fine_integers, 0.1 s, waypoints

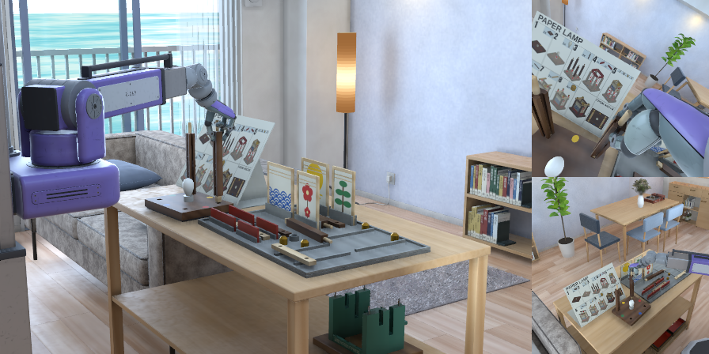R 657 372 1021, 0 22 -98, 100 1 1, 18, tips 15 31 122, 23 63 123, 6 64 123, -8 30 69, -17 31 61. Base. Camera -514 -1709 1399, 53 82 -21, 84 -54 -1
65682,37176,102062,-20939,-21198,-2405,1810,1474,3055,12198,2340,6305,12292,578,6423,12287,-780,2951,6891,-1698,3068,6136,0,0,0

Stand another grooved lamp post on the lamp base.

65706,37212,101688,-20940,-21198,-2405,359,1464,3643,12049,2318,6103,12272,648,6162,12184,-802,2956,6729,-1623,3084,6257,26,-8,3
